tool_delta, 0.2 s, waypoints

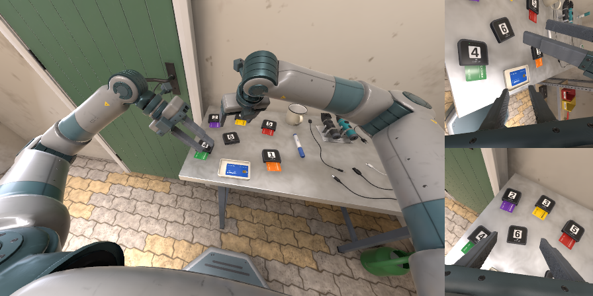R 50 351 455, -11 86 51, 98 0 21, 96. L -59 363 339, 68 73 -10, 72 -68 -10, 44. Camera 491, 0 74 67, 100 0 0

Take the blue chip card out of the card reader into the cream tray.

done
